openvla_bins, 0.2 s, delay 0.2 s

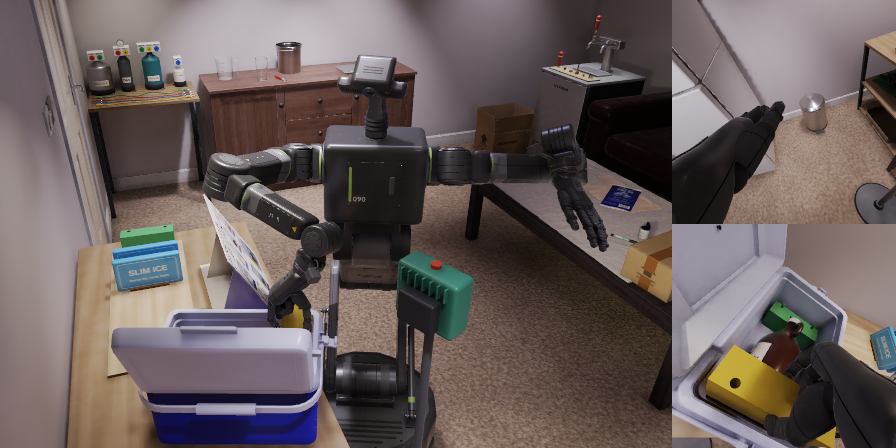R -97 228 1249, 18 89 41, -98 15 10, 29, tips 15 17 124, 15 77 125, 6 45 62, -10 43 56, -22 42 51. L 514 24 1302, -27 90 34, -51 -43 74, 29, tips 55 -104 74, 26 -143 97, 4 -153 102, -17 -145 98, -40 -123 85. Base. Camera 1817, 0 -87 -49

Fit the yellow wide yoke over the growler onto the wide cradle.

129 137 133 128 128 128 37 129 128 128 128 128 128 128 128 128 128 128 128 128 128 128 128 128 128 128 128 128 79 128 128 128 128 128 128 128 128 128 128 128 128 128 128 128 128 128 128
